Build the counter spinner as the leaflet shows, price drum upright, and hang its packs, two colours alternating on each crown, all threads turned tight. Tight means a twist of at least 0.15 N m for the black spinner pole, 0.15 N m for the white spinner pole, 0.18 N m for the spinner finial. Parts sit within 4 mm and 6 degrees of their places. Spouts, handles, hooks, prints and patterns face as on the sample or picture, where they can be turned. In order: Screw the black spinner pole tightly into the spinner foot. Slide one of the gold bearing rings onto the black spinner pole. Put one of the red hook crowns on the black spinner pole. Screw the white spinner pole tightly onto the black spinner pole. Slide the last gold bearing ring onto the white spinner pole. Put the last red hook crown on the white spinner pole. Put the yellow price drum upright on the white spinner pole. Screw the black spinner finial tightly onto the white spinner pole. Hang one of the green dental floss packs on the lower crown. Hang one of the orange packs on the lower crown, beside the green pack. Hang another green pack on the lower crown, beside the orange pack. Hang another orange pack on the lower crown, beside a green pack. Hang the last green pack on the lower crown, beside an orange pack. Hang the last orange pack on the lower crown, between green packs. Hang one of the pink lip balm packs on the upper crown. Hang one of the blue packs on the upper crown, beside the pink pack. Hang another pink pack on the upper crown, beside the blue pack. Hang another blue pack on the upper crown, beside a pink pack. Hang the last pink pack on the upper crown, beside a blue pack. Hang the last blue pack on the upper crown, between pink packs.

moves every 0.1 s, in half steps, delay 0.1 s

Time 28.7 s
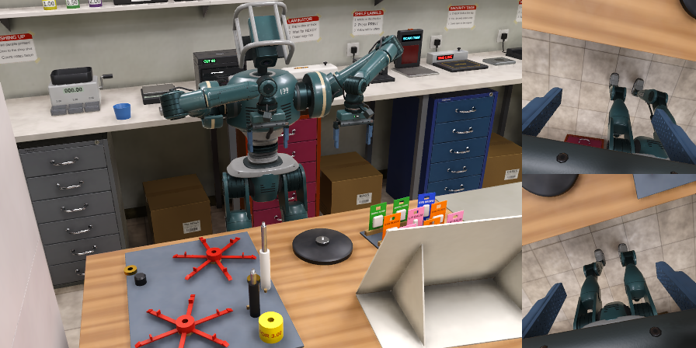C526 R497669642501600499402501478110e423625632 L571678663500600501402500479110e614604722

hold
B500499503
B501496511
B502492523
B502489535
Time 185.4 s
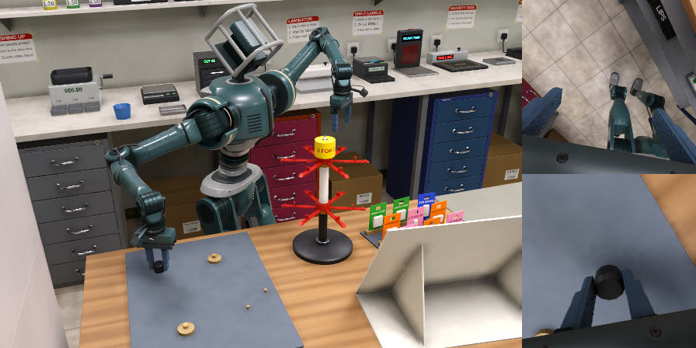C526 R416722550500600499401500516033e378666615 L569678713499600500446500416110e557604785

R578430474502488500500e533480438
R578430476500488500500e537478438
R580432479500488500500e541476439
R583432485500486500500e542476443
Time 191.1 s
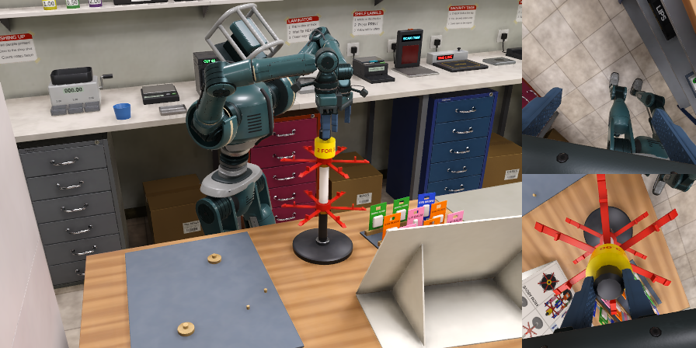C526 R538638589501600500508500600033e464595593 L569678713499600500446500416110e557604785

R500504500500608502500
R498504500500610502500e502502498
R498504502500608502500
R500504500502608502500e502502498
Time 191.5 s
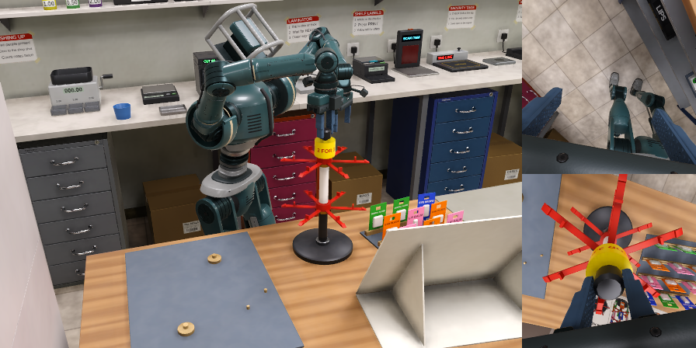C526 R538638589501600500577499564033e464596593 L569678713499600500446500416110e557604785

R500504500502610502500
R500504500502610502500e504502499
R500504502502608502500
R498504502502608502500e502504498
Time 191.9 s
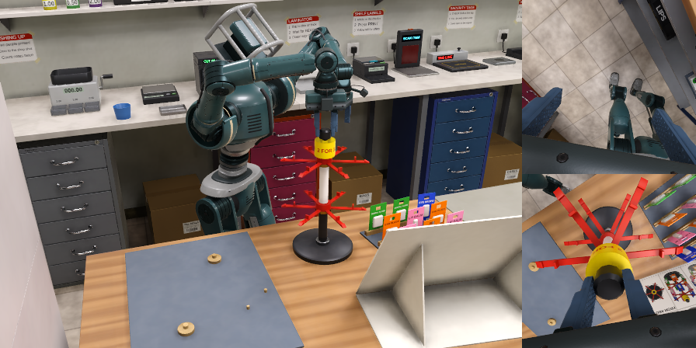C526 R538638589501600499599499490033e464595593 L569678713499600500446500416110e557604785

R498502502502608502500
R500502500504608503500
R500502502504598501500
R500502502502582500500
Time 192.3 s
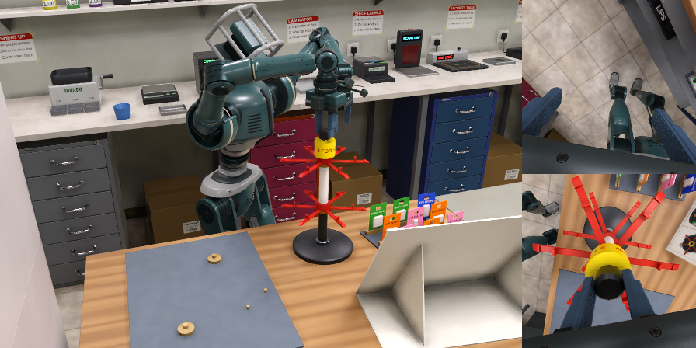C526 R538638589500600499563499422033e464594594 L569678713499600500446500416110e557604785

R500502502502548500500
R500502502504518501500
hold
hold
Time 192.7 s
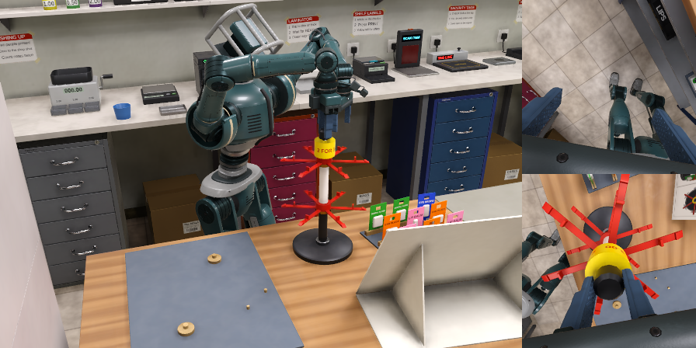C526 R538638589500600499529499404033e464592596 L569678713499600500446500416110e557604785

R500502502502500500510
R500502502502500500509
hold
hold
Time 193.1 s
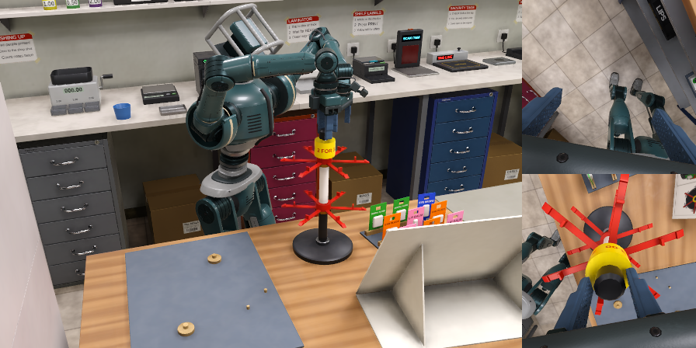C526 R538639589500600499528499404042e464592596 L569678713499600500446500416110e557604785

hold
hold
R500500500502492500500
R500500502500462500500
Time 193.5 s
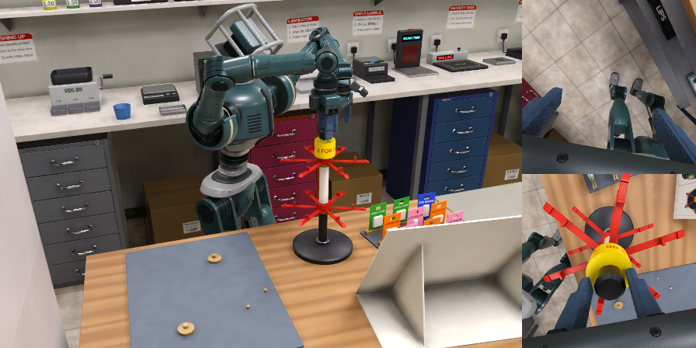C526 R538638589500600500529500404042e464593596 L569678713499600500446500416110e557604785

R500500500500428500500
R500500500500404500500
R500502500500394500500
R500502500500388500500
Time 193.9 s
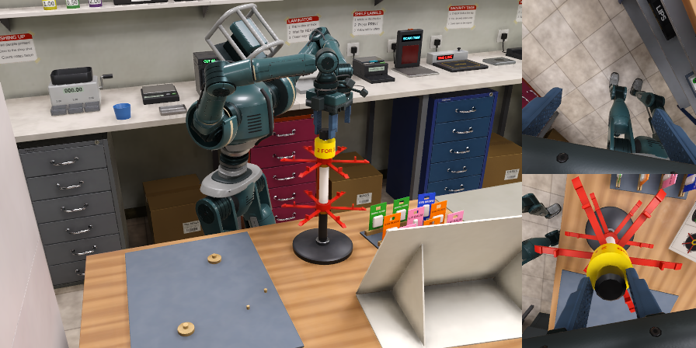C526 R538638589500600500575500434042e464595593 L569678713499600500446500416110e557604785

R500500500500386500500
R500500500500386500500
R500500500500388500500
R500502500500388500500e502514488
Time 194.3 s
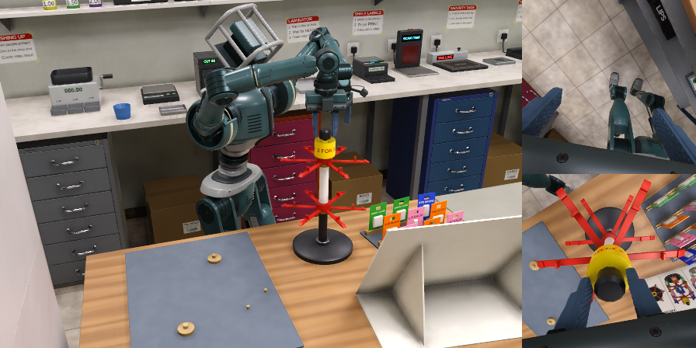C526 R538638589500600500599500512042e465600589 L569678713499600500446500416110e557604785

R500502500502388500500
R500500500502386500500
R500500500500386500500
R500500500500388498500e503514492
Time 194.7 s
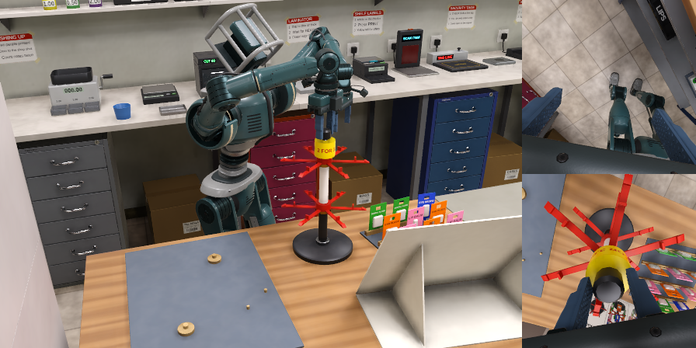C526 R538638589500600500558500581042e466604587 L569678713499600500446500416110e557604785

R500500500500388498500
R500500500502386500500
R500500500500386500500
R500502500500386500500e500502498
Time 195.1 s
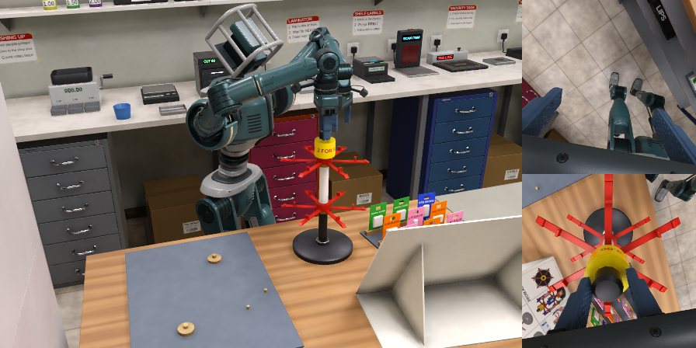C526 R538638589500600500489500599042e467607585 L569678713499600500446500416110e557604785

R500500500500388500500e500496502
R500498502500388500500
R500500500502386500500e498498502
R500502498502386500500
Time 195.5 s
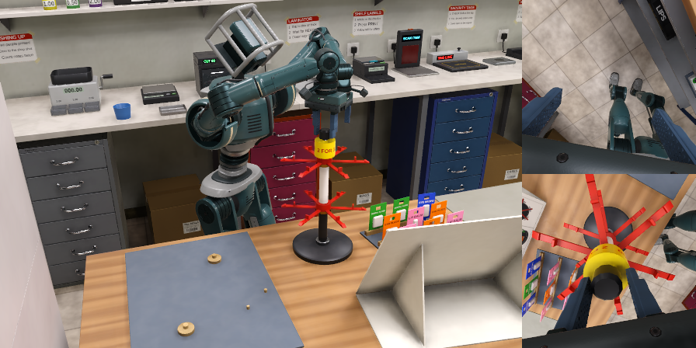C526 R538638589500600500413500549042e467609584 L569678713499600500446500416110e557604785

R500500500500386498500e500500500
R500500500500388498500e498496502
R500498500500388500500
R500500500500388500500e502504498
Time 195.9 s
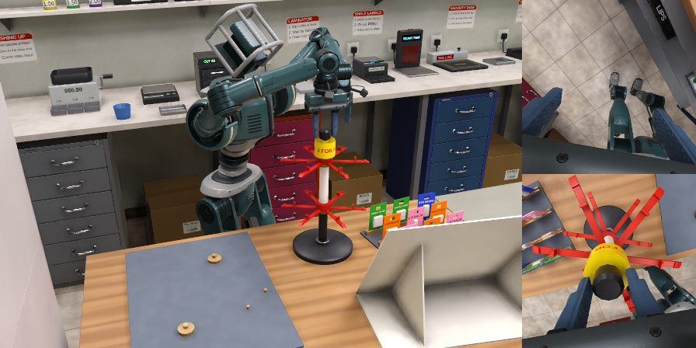C526 R538638589500600500405500469042e467608584 L569678713499600500446500416110e557604785

R500502500500388500500e500496502
R500500500500396500500
R500498500500410500500
R500500500502446500500
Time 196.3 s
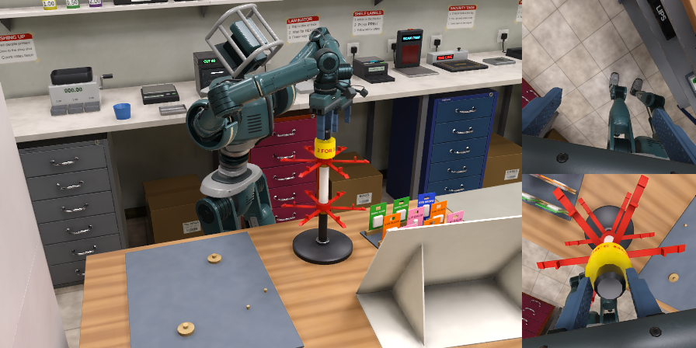C526 R538638589500600500455500411042e467608584 L569678713499600500446500416110e557604785

R500502500502480500500
hold
R500500500498500500460
R500500500498500500460
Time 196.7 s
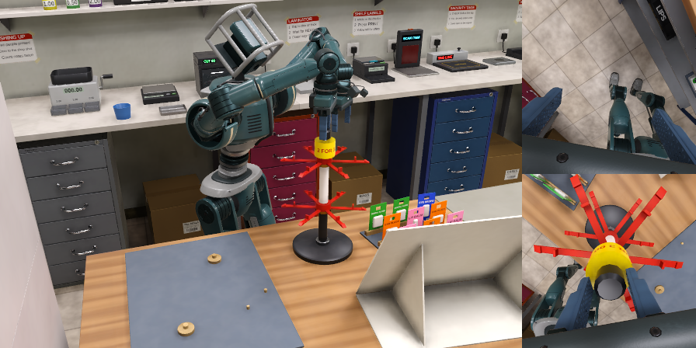C526 R538639589500600500470500405042e468610584 L569678713499600500446500416110e557604785

R500500500500500500460
hold
hold
hold
R500500502500544500500e497488506
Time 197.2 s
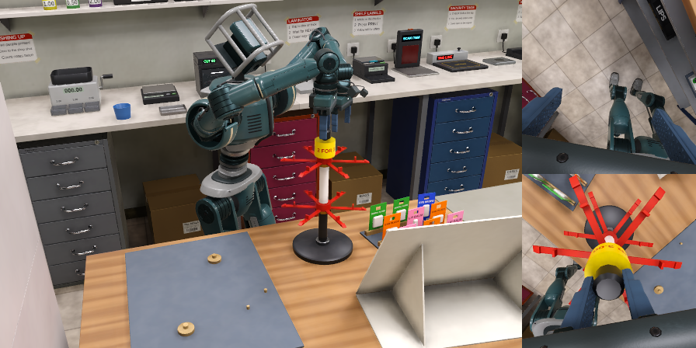C526 R538639589500600500470500405033e467610584 L569678713499600500446500416110e557604785

R500500502500586500500
R500500502500606500500
R500500500500612500500e497482510
R500500500500612502500
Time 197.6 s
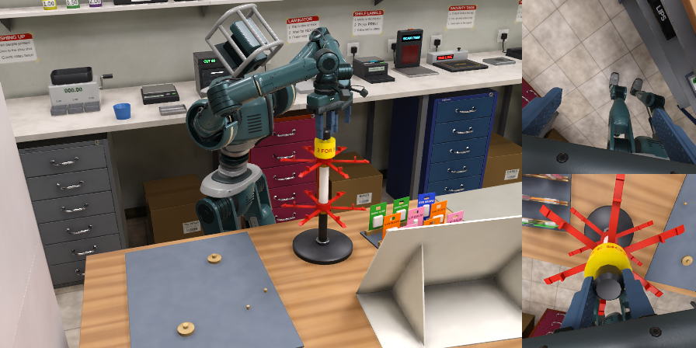C526 R538639589500600500421500439033e466608585 L569678713499600500446500416110e557604785

R500500500500614502500
R500498500500614502500e496482512
R498498500500612502500
R498498500500612502500
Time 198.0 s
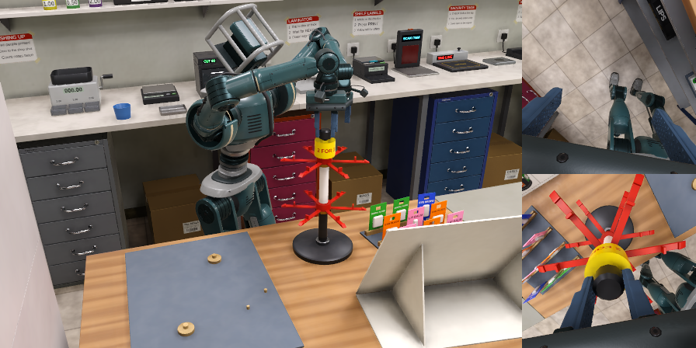C526 R538639589501600500402501518033e465604587 L569678713499600500446500416110e557604785

R498498502500614502500e496480514
R498498502500614502500
R498498502502614502500
R498498502502612502500e500480518
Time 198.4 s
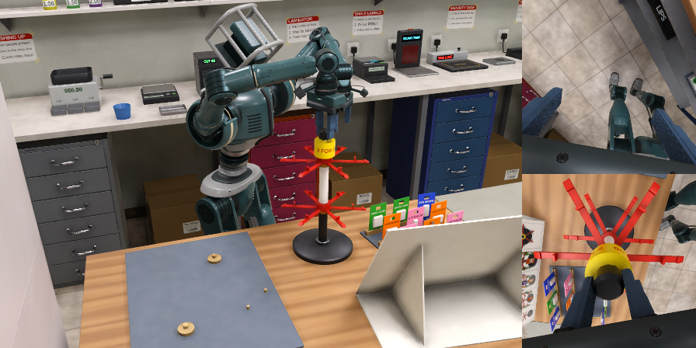C526 R538639589501600499448501585033e464600589 L569678713499600500446500416110e557604785

R498498502502612502500
R498498502502614502500
R498498502502614502500e501492508
R497498504502612502500e502500500
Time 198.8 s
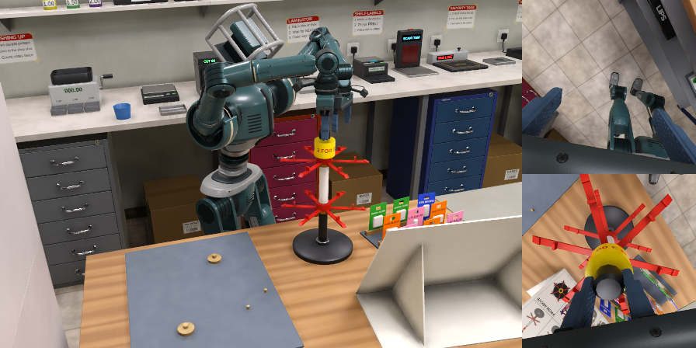C526 R538639589501600499528501596033e464596593 L569678713499600500446500416110e557604785

R497496504502612500500
R497496504502614500500e500500500
R497496504502612500500
R497496504502612500500e501506496
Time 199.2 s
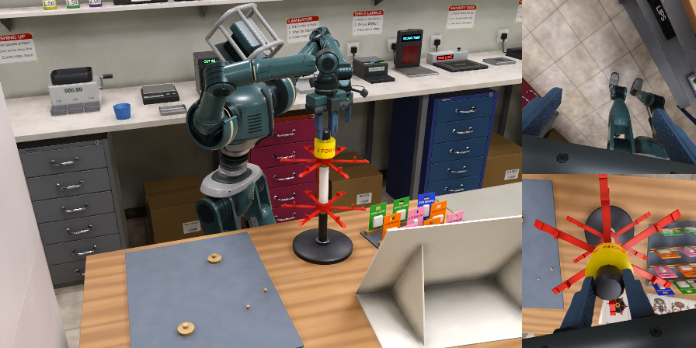C526 R538639589500600499590501544033e464595593 L569678712499600500446500416110e557604785

R499496504502614500500
R499496504502612500500e500502498
R499496504500612498500e498502498
R499496504500614498500e499504496
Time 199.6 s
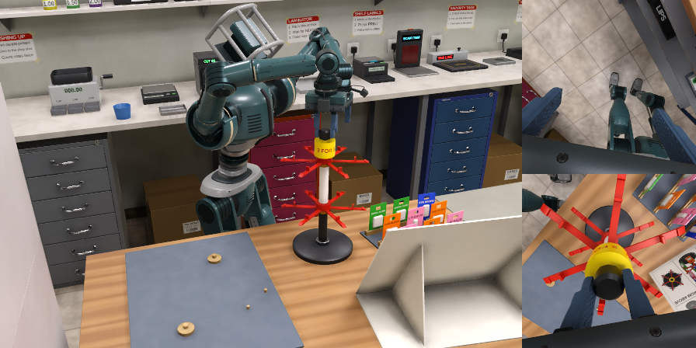C526 R538639589499600499593500463033e464596593 L569678712499600500446500416110e557604785

R501496504500614498500
R501496504500610500500
R502496502500598500500
R500496502500560498500
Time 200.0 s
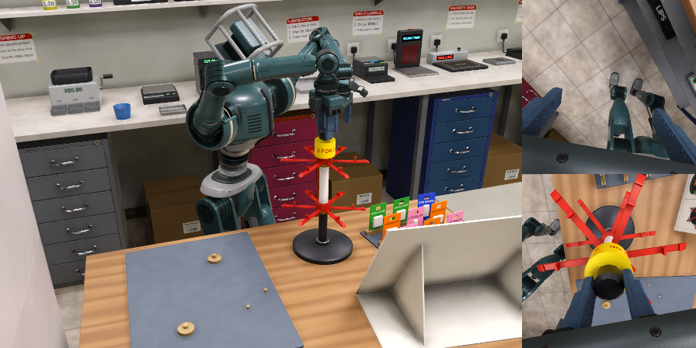C526 R538639589499600500537500407033e464595594 L569678712499600500446500416110e557604785

R500496502498524500500
hold
hold
R500496502500500500510
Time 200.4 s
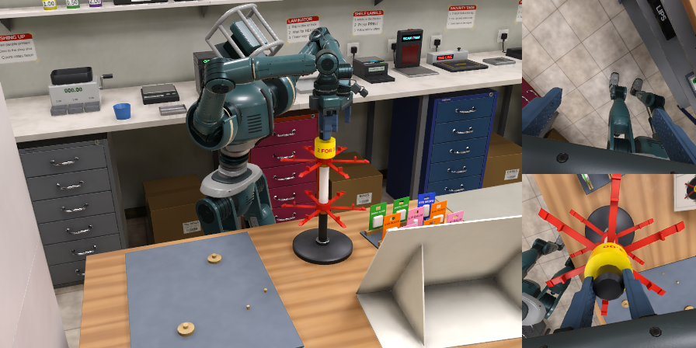C526 R538639589500600500519500402033e464594595 L569678712499600500446500416110e557604785

R500496502500500500508
hold
R500500500
R500502498498492500500
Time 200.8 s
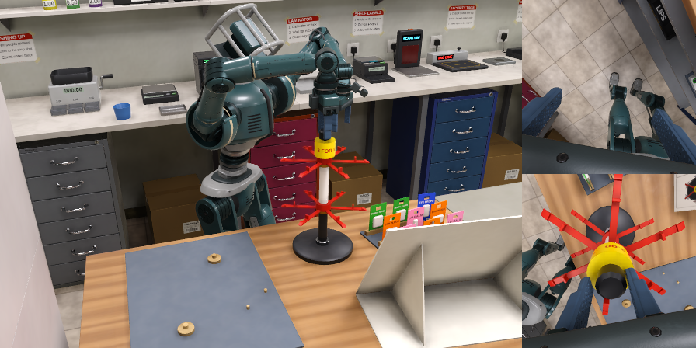C526 R538638589500600500519500402041e464593595 L569678713499600500446500416110e557604785

R500502498500456500500
R500500500500416500500
R500500500500396500500
R500500500500390500500e500516484
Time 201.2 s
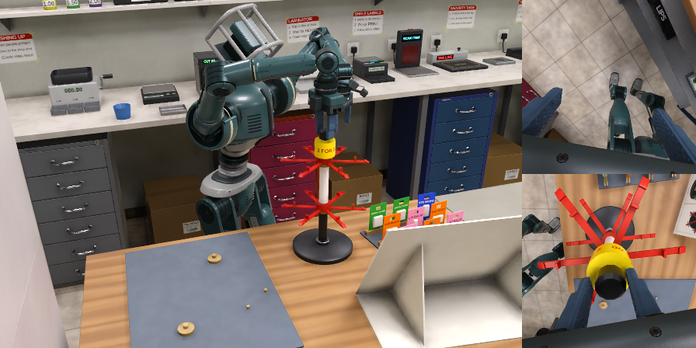C526 R538638589500600500557500418041e464595594 L569678713499600500446500416110e557604785

R500502500500388500500
R500502500500386500500
R500502500502386500500
R500500500502386500500e504516488
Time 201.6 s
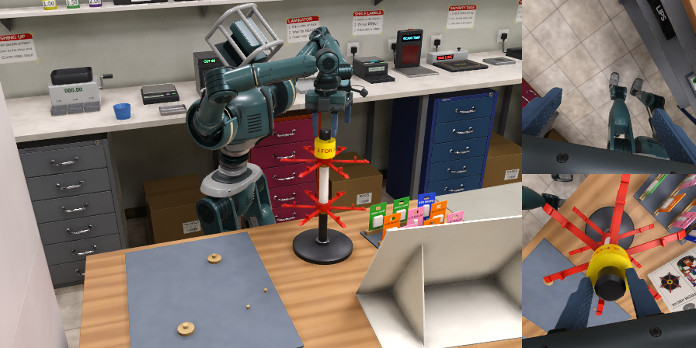C526 R538639589500600500599500487041e465599590 L569678713499600500446500416110e557604785

R500500500500388498500
R500500500500388498500
R500500500500388500500
R500500500500388500500
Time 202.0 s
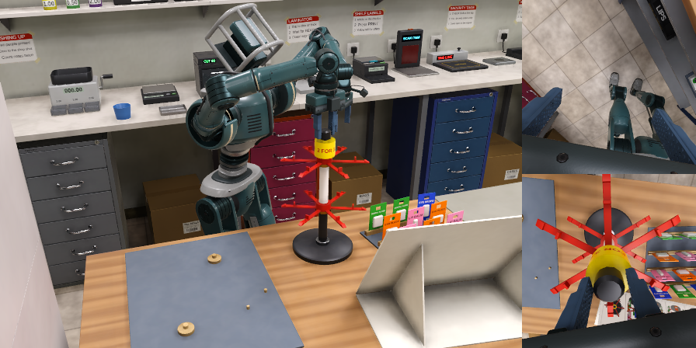C526 R538639589500600500576500564041e465603587 L569678713499600500446500416110e557604785

R500500500500386500500e505512495
R500500500500386500500
R500500502500386500500
R500500500502388500500
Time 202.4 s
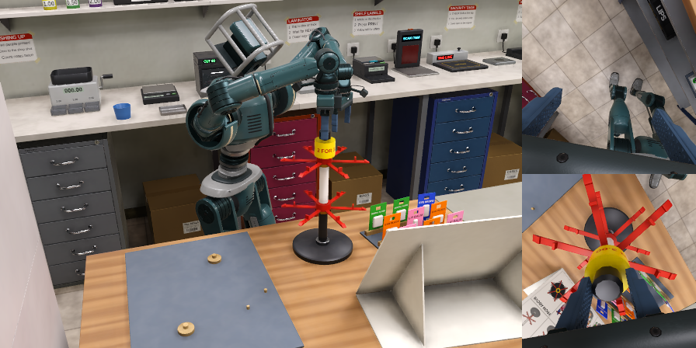C526 R538638589500600500503500600041e466607585 L569678713499600500446500416110e557604785

R500500500502388500500e500500500
R500500498500388498500
R500500500500386498500e498500500
R500502500500386500500e500496502
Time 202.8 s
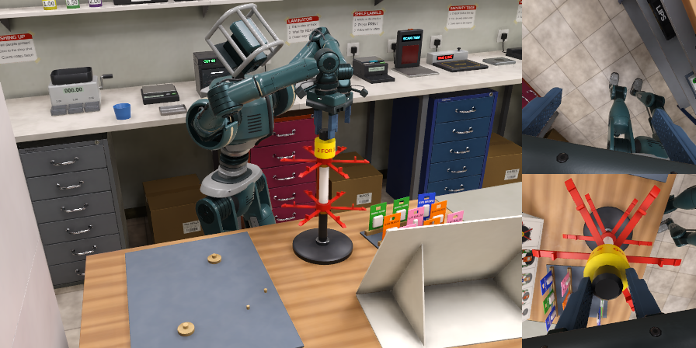C526 R538638589500600500428500570041e467608584 L569678713499600500446500416110e557604785

R500500500500386500500
R500498500500386500500e502504498
R500500500502388500500e500496502
R500500500502388500500
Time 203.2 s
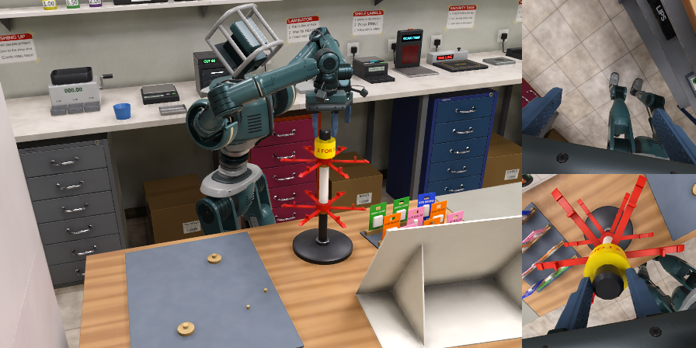C526 R538638589500600500400500493041e467609584 L569678713499600500446500416110e557604785

R500500500500386500500e500500500
R500500500500388500500e500498502
R500500500500390500500
R500500500500398498500e503508496
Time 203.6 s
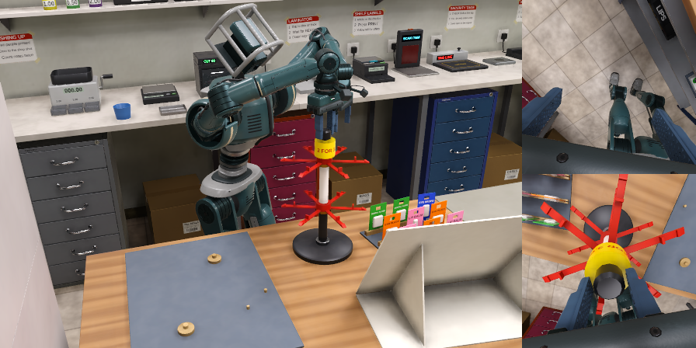C526 R538638589500600500438500422041e467608584 L569678713499600500446500416110e557604785

R500502500500438500500
R500500500500476500500
hold
R500500500500500500460
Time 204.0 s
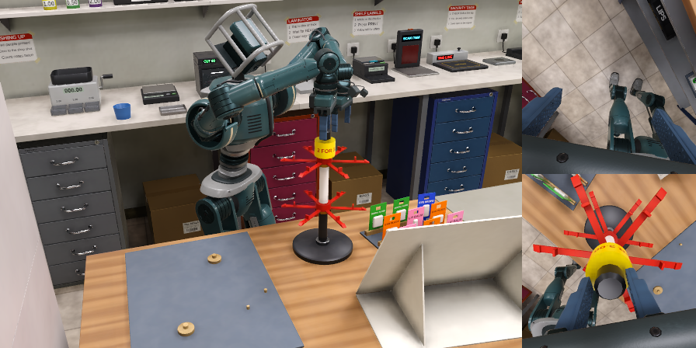C526 R538639589500600500472500404041e467609584 L569678713499600500446500416110e557605785

hold
hold
hold
R500500502500508500500
